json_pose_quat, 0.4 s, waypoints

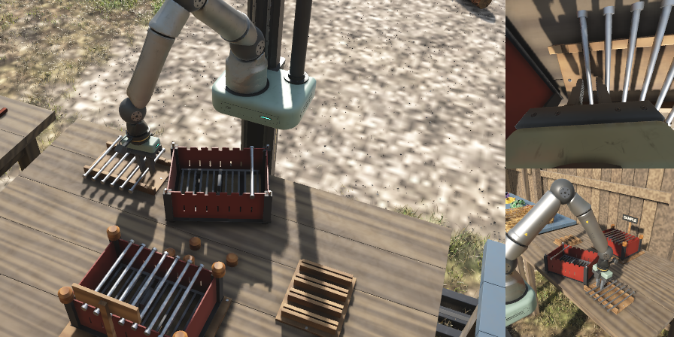R 482 -147 30, 0 10 -99, 1 -99 -10, 23. Base. Camera 1508 587 1189, -69 -26 -68, -38 93 3
{"arm": {"position": [0.482, -0.147, 0.030], "rotation": [0.051, -0.999, -0.005, 0.001], "gripper": 0.023}, "base": [0.000, 0.000, 0.000]}

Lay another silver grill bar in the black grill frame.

{"arm": {"gripper": 0.000}}
